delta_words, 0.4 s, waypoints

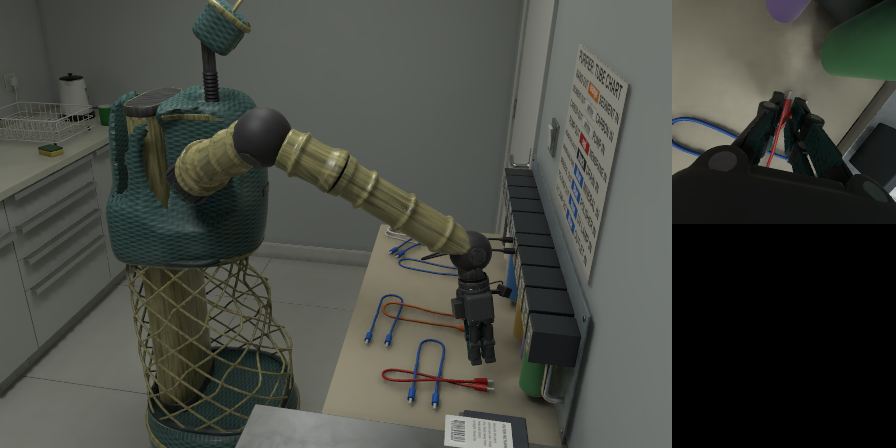R 315 789 1066, 16 97 -19, 5 -20 -98, 13. Base. Camera 1688, 0 41 91, 100 0 0

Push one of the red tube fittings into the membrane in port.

R right 19 down 10 near 11 tipaway 10 ccw 1 tipright 12 B500500500
